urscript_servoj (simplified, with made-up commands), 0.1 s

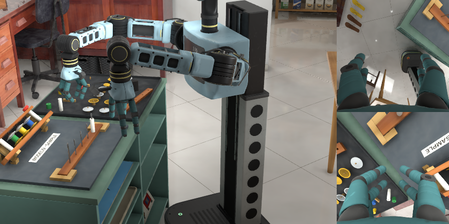R joints 96 34 -93 76 95 -92 20, 561 -185 127, 0 0 -100, 93 36 0, 27, tips 19 -21 131, 19 22 131, -19 21 131, -19 -21 131. L joints 125 54 -110 68 -74 106 -77, 519 403 276, 0 0 -100, 0 -100 0, 112, tips 19 66 131, 19 -66 131, -19 -66 131, -19 66 131. Torso joints 603. Base. Camera 865 1712 947, -31 -85 -43, -93 36 -2
right: servoj([1.6775, 0.5970, -1.6150, 1.3225, 1.6541, -1.6019, 0.3521])
right: rq_move(193)
right: set_thumb([0.019, -0.021, 0.131])
right: set_index([0.019, 0.022, 0.131])
right: set_middle([-0.019, 0.021, 0.131])
right: set_ring([-0.019, -0.021, 0.131])
left: servoj([2.1869, 0.9347, -1.9277, 1.1864, -1.2959, 1.8421, -1.3456])
left: rq_move(0)
left: set_thumb([0.019, 0.066, 0.131])
left: set_index([0.019, -0.066, 0.131])
left: set_middle([-0.019, -0.066, 0.131])
left: set_ring([-0.019, 0.066, 0.131])
set_torso([0.603])
set_base([0.000, 0.000, 0.0000])

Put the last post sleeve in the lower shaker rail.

right: servoj([1.6648, 0.7246, -1.6325, 1.2572, 1.6396, -1.5874, 0.4899])
right: set_thumb([0.019, -0.022, 0.131])
left: servoj([2.1877, 0.9335, -1.9273, 1.1849, -1.2960, 1.8431, -1.3460])
set_base([0.000, 0.000, -0.0002])
